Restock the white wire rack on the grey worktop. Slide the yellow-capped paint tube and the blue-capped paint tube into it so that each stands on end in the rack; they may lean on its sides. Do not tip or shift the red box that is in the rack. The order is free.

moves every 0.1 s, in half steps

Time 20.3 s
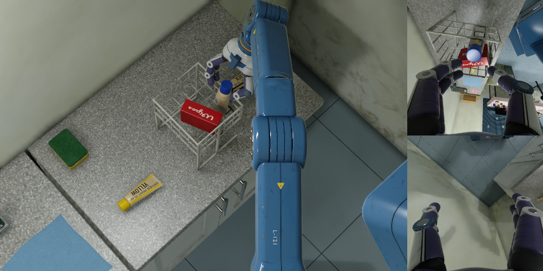C569 R657813412500600500400500502126t500425646i512574647m488574647e655734327 L520833412467592478572509432045t500531645i512469647m488470647e540756342

R499464489e502514540 L501482460e503530524
R501468490e501516541 L501488460e503534524
R501480490e501522544 L500500462e503542527
hold
hold
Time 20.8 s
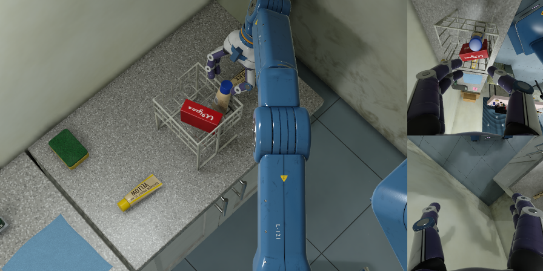C569 R657805412500600501400500502126t500425646i512574647m488574647e655726327 L520826412467592478572509432045t500531645i512469647m488470647e540747342

R499504489497500500500
hold
hold
L488522454t500502500i500499500m500498500
L472526448493500499500
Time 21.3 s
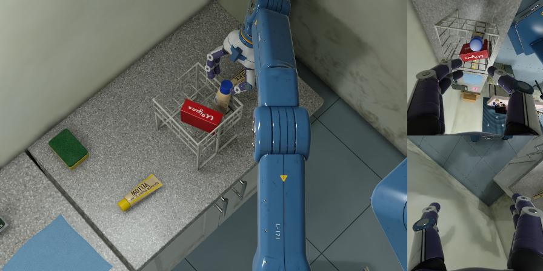C569 R657806412500600500400500502126t500425646i512574647m488574647e655726327 L519826412467592478572509432045t500532645i512469647m488470647e539747342

L452532440497500494500
R498502487 L436534436498498493500
L422532437500498492500
L416532435502498491500
L416534432504500490500
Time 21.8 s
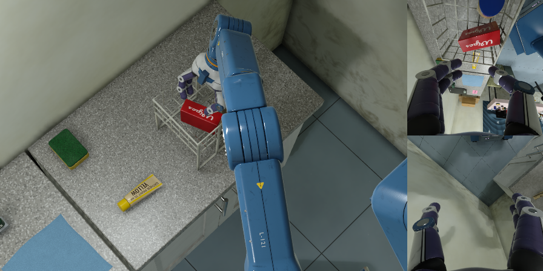C569 R657806412500600500400500502126t500425646i512574647m488574647e655726327 L503834400474594479574505432048t500533645i512468647m488468647e524738336

L419532434504500490500
L420534433506502487500
L425542431509504484500
L432554435511504483500
L439568439511504483500
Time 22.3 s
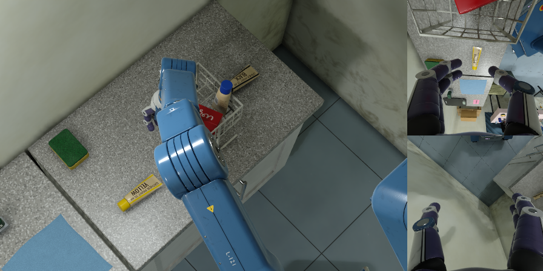C569 R657806412500600500400500502126t500425646i512574647m488574647e655726327 L484846385488598486572499430048t500533645i512468647m488468647e499738324

L446576443512504484500
L452578446511504485500
L453576441512502487500
L453574436514502488500
L453570433512502490500
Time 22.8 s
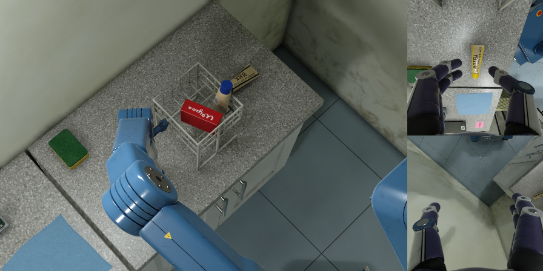C569 R657806412500600500400500502126t500425646i512574647m488574647e655726327 L471868373502600498569497427048t500533645i512468647m488468647e479751312

L454566431511502491500
L457560431510502492500
L462552435510500495500
L472534448507500498500
L482518457504500498500
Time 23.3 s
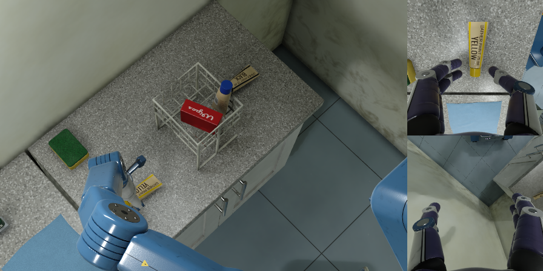C569 R657806412500600500400500502126t500425646i512574647m488574647e655726327 L461885360509599507567499426048t500533645i512468647m488468647e469764301

L493502472
hold
L502488486
hold
hold
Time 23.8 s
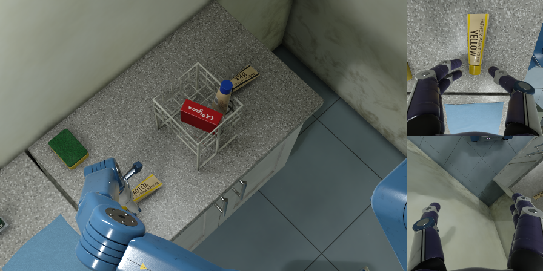C569 R657806412500600500400500502126t500425646i512574647m488574647e655726327 L460887358510599508567499426048t500533645i512468647m488468647e468765300

hold
L504486484
hold
hold
hold
L502496486504500496500
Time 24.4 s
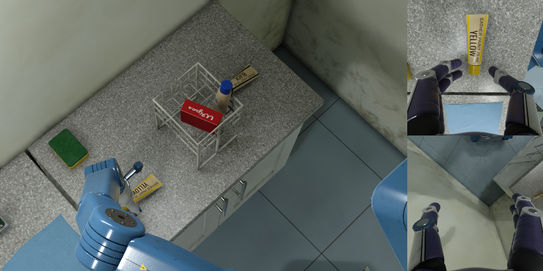C569 R657805412500600500400500502126t500425646i512574647m488574647e655726327 L460887358510599507567499426048t500533645i512468647m488468647e468765300

L504506484507500493500
L502520483509500490500
L499528486512500490500t500495500i500505500m500505500
L498528487511500491500
L498520490508498494500i500505500m500505500
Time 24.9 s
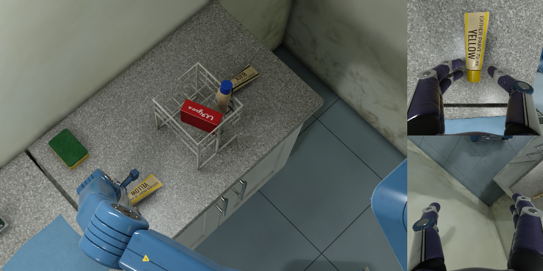C569 R657805412500600500400500502126t500425646i512574647m488574647e655726327 L460894358518597515567499426044t500531645i512470647m488470647e469770304

L500506492t500495500i500505500m500505500
Li500505500m500505500
Lt500496500i500505500m500505500
L499490489t500496500i500505500m500505500
Lt500496500i500505500m500505500
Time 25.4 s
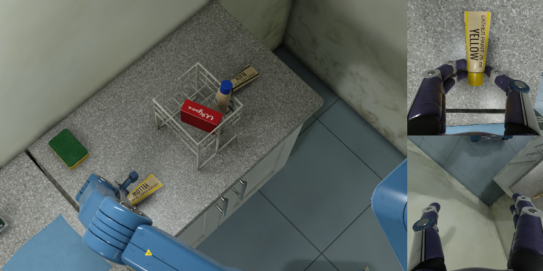C569 R657805412500600500400500502126t500425646i512574647m488574647e655726327 L460897358520596518567500426029t500524645i512478647m488478647e470771306

Lt500496500i500505500m500505500
Lt500501500i500500499m500505500
Li500500499m500505500
L501486490499500501500t500493498i500507498m500504498
L504472493494502503500t500480493i500515496m500511496
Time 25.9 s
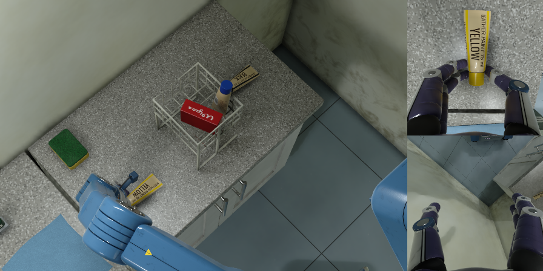C569 R657806412500600500400500502126t500425646i512574647m488574647e655726327 L460897358520596518567500426025t500524646i512480646m488484647e470771305

L508456497492506506500t500470487i500522492m500518492
L510440512491514513500t500470485i500523490m500520491
L508428527488522519500t500472486i500525490m500521491
L507424536490526523500
L509428541493528523500t500473487i500525489
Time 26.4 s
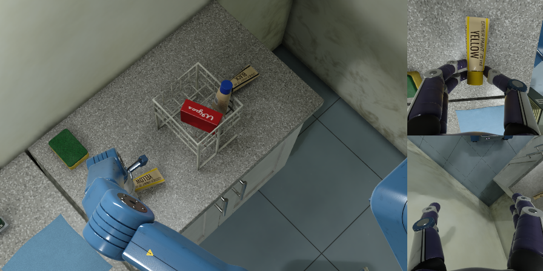C569 R657805412500600500400500502126t500425646i512574647m488574647e655726327 L462884365509599508555502417021t500520645i512480647m488484646e472762307

L508432539494530522500
L505432537495530523500
L501434531497530524500
L500436527500528524500
L500436524500528524500
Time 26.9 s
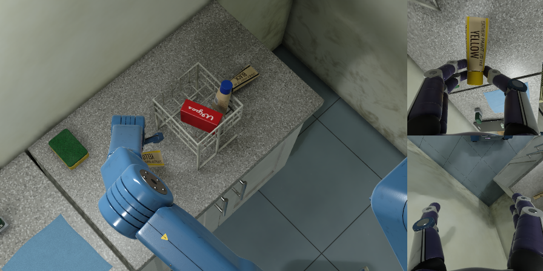C569 R657805412500600500400500502126t500425646i512574647m488574647e655726327 L463869378490599506530509405021t500520645i512480647m488484646e480752314

L498438520498528526500
L498440517500526527500
L498442514503526527500
L498442509503526527500
L500444506503524527500
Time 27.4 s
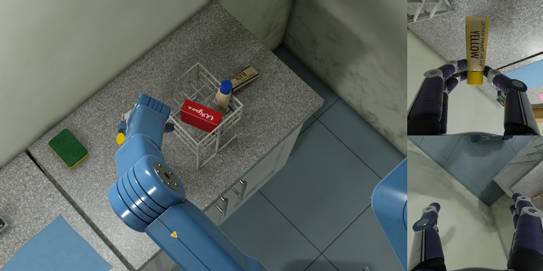C569 R657806412500600500400500502126t500425646i512574647m488574647e655726327 L462854386469594513502514401021t500520645i512480647m488484646e484743314

L502442507503526527500
L503444506503526527500
L503440506503526527500
L504440504501526525500
L506442503500528524500
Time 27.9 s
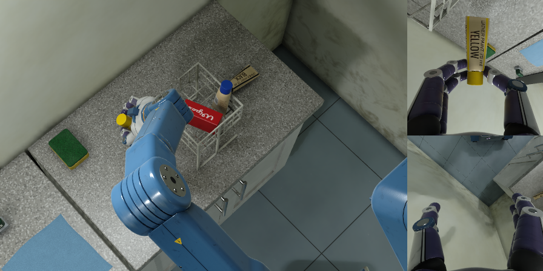C569 R657806412500600500400500502126t500425646i512574647m488574647e655726327 L464839391452584525475515404021t500520645i512480647m488484646e487735310

L507442504498528526500
L510446507498528526500
L516450512500528524500
L525456520501530523500
L534464528501530523500
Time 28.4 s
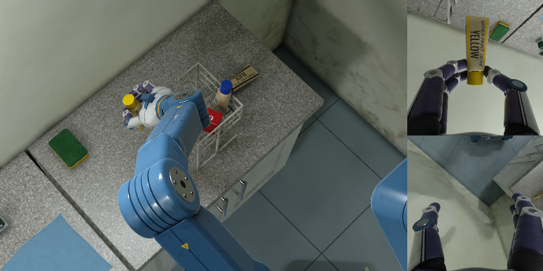C569 R657805412500600500400500502126t500425646i512574647m488574647e655726327 L469825397443572540448506415021t500520645i512480647m488484646e491728308

L544472538505530521500i500526488
L555482547507528520500
L562492557509526519500
L564500558511520518500
L552506544509514511500
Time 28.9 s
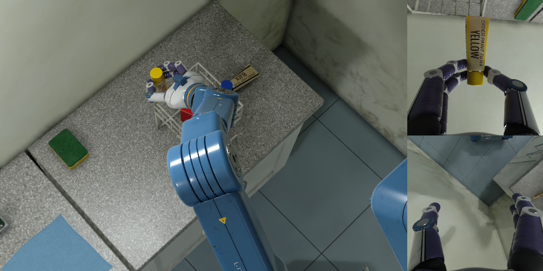C569 R657805412500600500400500502126t500425646i512574647m488574647e655726327 L484821412443558558429500430021t500520645i512480646m488484646e510725320

L534506528507508507500
L513502509
L501498496
hold
hold
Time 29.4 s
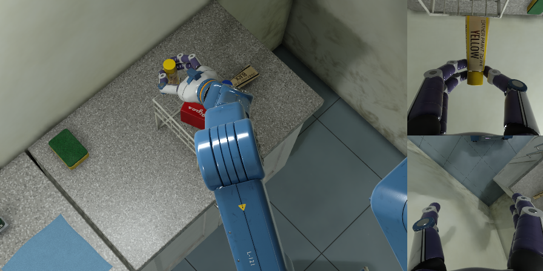C569 R657805412500600500400500502126t500425646i512574647m488574647e655726327 L489822417443555562426500433021t500520645i512480646m488484646e517726325

L497498494500500500500
hold
L495498493497500497500
L492496490491498495500
L494506489491496495500
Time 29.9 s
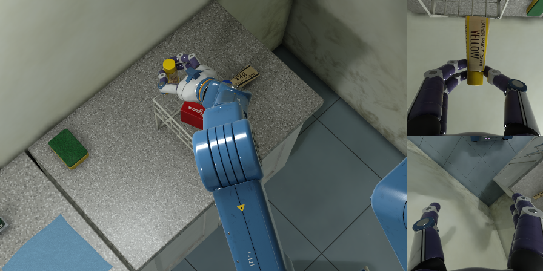C569 R657806412500600500400500502126t500425646i512574647m488574647e655726327 L488822417445557560426499433021t500520645i512480646m488484646e516725324

L497528486493496496500
L501552484
L501570487500500503500
L501574490
L502572489504500504500m500519492
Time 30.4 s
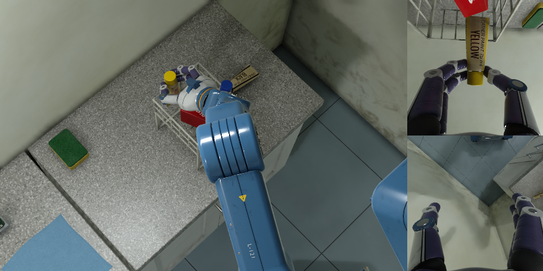C569 R657805412500600500400500502126t500425646i512574647m488574647e655726327 L489836415444559558427498432021t500520645i512480646m488484646e518733331

L499554489
L499538489
L498518490
L498506493
hold
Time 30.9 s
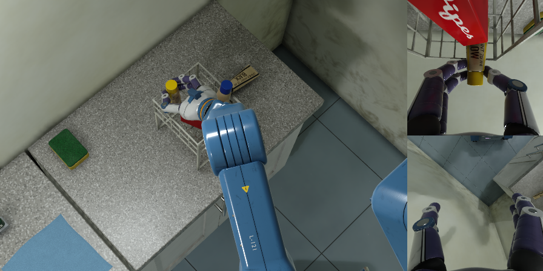C569 R657805412500600500400500502126t500425646i512574647m488574647e655726327 L489845415444557560427499432021t500520645i512480646m488484646e519740335

hold
hold
Lt500486495i500514495m500510497
Lt500499500i500501500m500501500
Lt500502500i500498500m500498500
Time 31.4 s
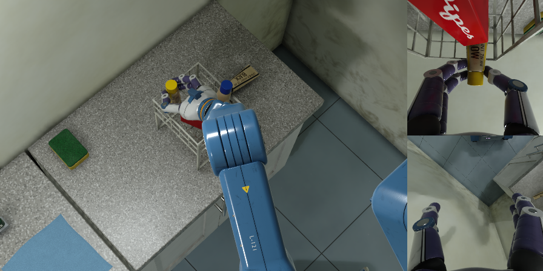C569 R657805412500600500400500502126t500425646i512574647m488574647e655726327 L489845415444557560427499432022t500522645i512480646m488484646e519740335

Lt500503500i500496500m500496500
L495502493t500509500i500490500m500487500
Lt500511500i500489500m500486500
Lt500507500i500493500m500490500
Lt500502500
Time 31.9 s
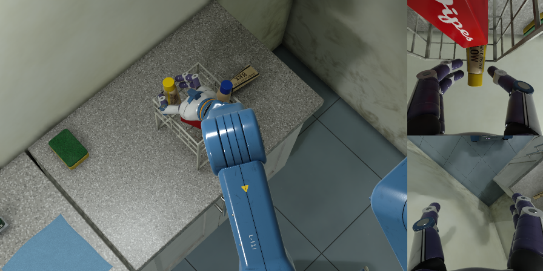C569 R657806412500600500400500502126t500425646i512574647m488574647e655726327 L489846415444558559427499432046t500532645i512469647m488470646e519740335

L500488492t500506500i500494500m500493500
L504472487
L509450481t500505500
L513424474m500497500
L515410468
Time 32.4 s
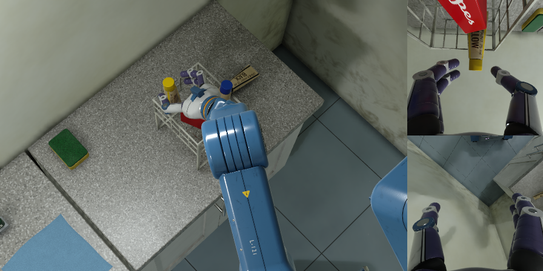C569 R657806412500600500400500502126t500425646i512574647m488574647e655726327 L492836412444558559427499432057t500538645i512464647m488464646e519732330

L515402465
L513416468
L507436477
L502464486
L500484492
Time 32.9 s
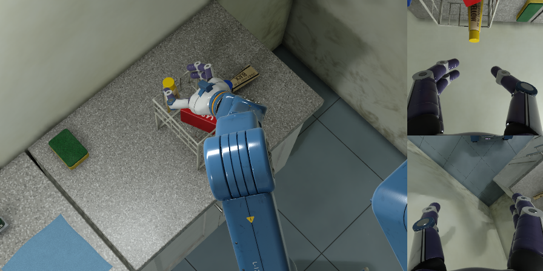C569 R657805411500600500400500502126t500425646i512574647m488574647e655726327 L495818407444558560427499432058t500538645i512464647m488463646e520718318

hold
hold
hold
hold
L495500493
L493500493
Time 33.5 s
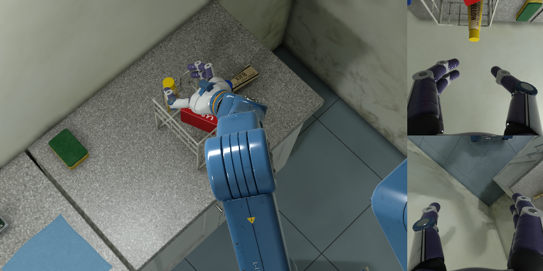C569 R657805412500600500400500502126t500425646i512574647m488574647e655726327 L495817406444558559427499432058t500538645i512464647m488463646e520718318

hold
hold
hold
L498498493
hold
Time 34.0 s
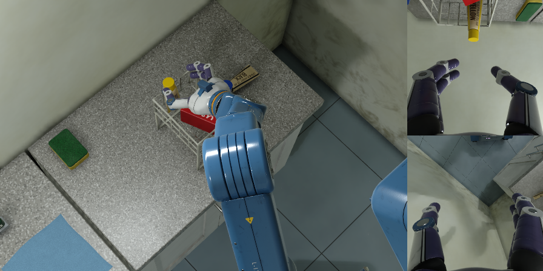C569 R657805412500600500400500502126t500425646i512574647m488574647e655726327 L495817406444558559427499432058t500538645i512464647m488463646e519718318

hold
hold
hold
hold
hold
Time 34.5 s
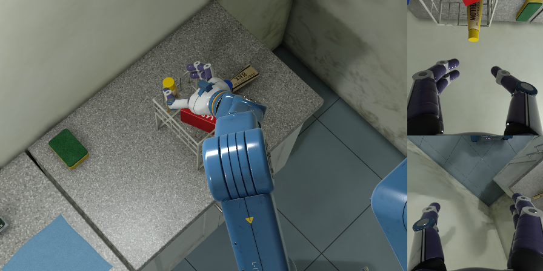C569 R657805412500600500400500502126t500425646i512574647m488574647e655726327 L495817406444558559427499432058t500538645i512464647m488463646e519718318

hold
hold
hold
hold
hold
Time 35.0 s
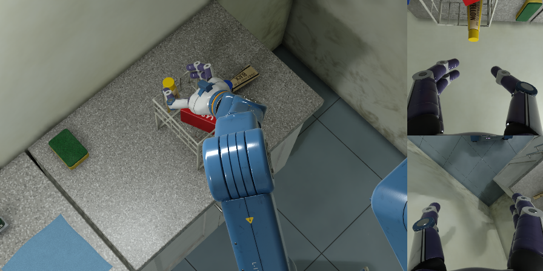C569 R657805412500600500400500502126t500425646i512574647m488574647e655726327 L495817406444558559427499432058t500538645i512464647m488463646e519718318

done
